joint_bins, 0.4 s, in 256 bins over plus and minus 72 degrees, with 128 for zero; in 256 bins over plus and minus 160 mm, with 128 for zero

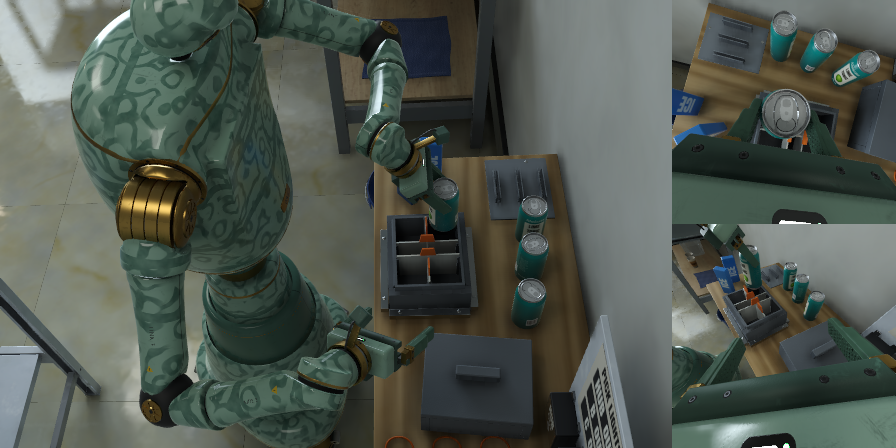R joints -2 38 17 120 -118 92 -92, 397 -269 272, 42 76 -50, 91 -33 26, 110. L joints 60 20 -79 113 72 -127 134, 449 55 206, 54 9 -83, 15 -99 -1, 57. Torso joints 445. Base. Camera 500 -828 1397, -17 55 -82, 98 16 -10

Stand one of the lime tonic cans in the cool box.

128 128 128 128 128 128 128 255 120 128 122 119 108 146 118 109 128 128 128 128
